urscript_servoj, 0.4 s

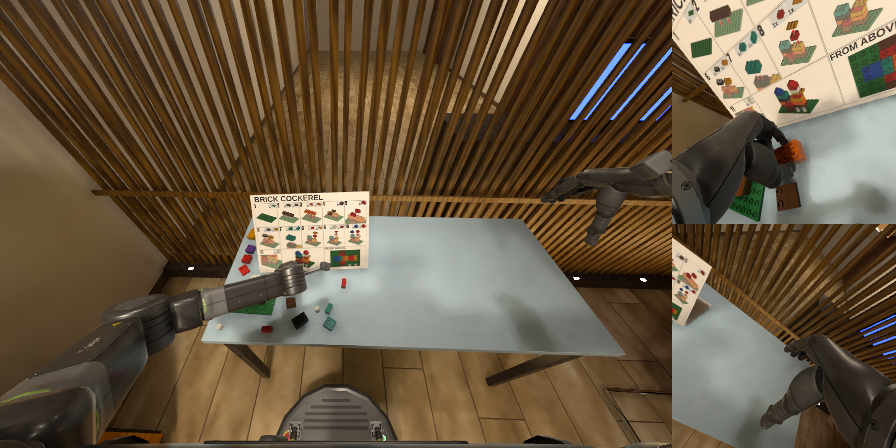R joints 31 102 -22 110 -88 60 -162, 395 -470 444, 0 0 -100, 100 0 0, 96, tips 15 -12 123, 21 106 124, 4 106 125, -13 107 122, -28 104 102. L joints 44 28 -82 86 12 -74 97, 475 142 41, 0 0 -100, -91 -41 0, 13, tips 13 -27 124, 17 -66 125, 7 -44 68, -10 -40 61, -21 -40 55. Torso joints 385. Base. Head 0 46. Camera 72 -3 758, 69 0 -72, 0 -100 0
servoj([0.5448, 1.7725, -0.3799, 1.9248, -1.5378, 1.0531, -2.8268]) # right
rq_move(0) # right
set_thumb([0.015, -0.012, 0.123]) # right
set_index([0.021, 0.106, 0.124]) # right
set_middle([0.004, 0.106, 0.125]) # right
set_ring([-0.013, 0.107, 0.122]) # right
set_little([-0.028, 0.104, 0.102]) # right
servoj([0.7751, 0.4845, -1.4362, 1.4962, 0.2062, -1.2915, 1.6868]) # left
rq_move(219) # left
set_thumb([0.013, -0.027, 0.124]) # left
set_index([0.017, -0.066, 0.125]) # left
set_middle([0.007, -0.044, 0.068]) # left
set_ring([-0.010, -0.040, 0.061]) # left
set_little([-0.021, -0.040, 0.055]) # left
set_torso([0.385])
set_base([0.000, 0.000, 0.0000])
set_head([0.0001, 0.8010])

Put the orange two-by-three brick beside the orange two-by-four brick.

servoj([0.5449, 1.7726, -0.3794, 1.9257, -1.5381, 1.0535, -2.8260]) # right
servoj([0.8109, 0.8127, -1.3810, 1.7217, 0.4156, -1.0670, 1.4316]) # left
rq_move(254) # left
set_thumb([0.018, -0.041, 0.120]) # left
set_index([0.017, -0.052, 0.121]) # left
set_middle([0.007, -0.044, 0.063]) # left
set_ring([-0.010, -0.041, 0.057]) # left
set_little([-0.021, -0.040, 0.052]) # left
set_head([-0.0011, 0.8003])
